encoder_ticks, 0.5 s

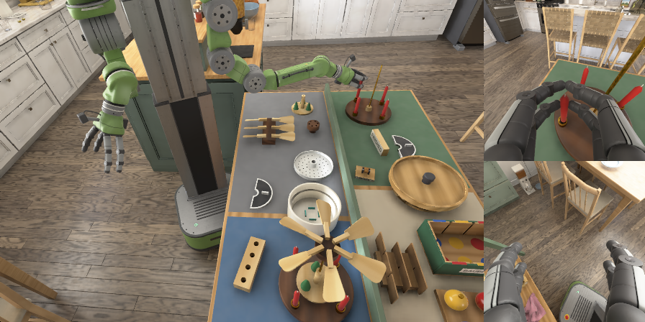R joints -8 -65 94 95 96 132 -86, 390 -299 276, 31 -53 -79, -86 -50 0, 126, tips 18 -74 147, 18 74 147, -18 74 147, -18 -74 147. L joints 85 -7 42 61 12 -38 97, 142 835 136, 10 89 -44, 99 -11 1, 0, tips 18 7 146, 18 -6 146, -18 -12 147, -18 13 146. Torso joints 805. Base. Camera 1105 -25 839, -68 16 -71, 31 95 -8
1960,1308,3121,3128,3140,3545,1071,126,18,-74,147,18,74,147,-18,74,147,-18,-74,147,3015,1973,2527,2744,2188,1614,3156,0,18,7,146,18,-6,146,-18,-12,147,-18,13,146,805,0,0,2048

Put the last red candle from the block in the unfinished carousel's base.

1960,1308,3121,3128,3140,3545,1071,126,18,-74,147,18,74,147,-18,74,147,-18,-74,147,3016,1990,2498,2717,2184,1651,3142,0,18,6,145,18,-3,144,-18,-6,144,-18,8,144,805,0,0,2048
